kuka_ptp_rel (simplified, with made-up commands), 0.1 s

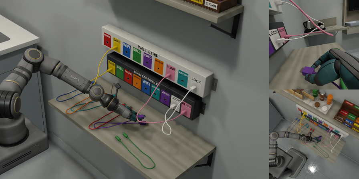R joints -39 75 -67 106 26 3 123, 550 -254 74, 76 -31 -58, -38 -93 0, 7, tips 14 27 105, 13 55 105, 6 37 56. Torso joints 574. Base. Camera -462 -1205 1139, 60 58 -55, 71 -70 3

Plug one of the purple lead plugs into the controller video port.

PTP_REL {A1 6.99, A2 -9.06, A3 4.56, A4 1.51, A5 -8.24, A6 -6.75, A7 -4.35}
GRIP(0.0)
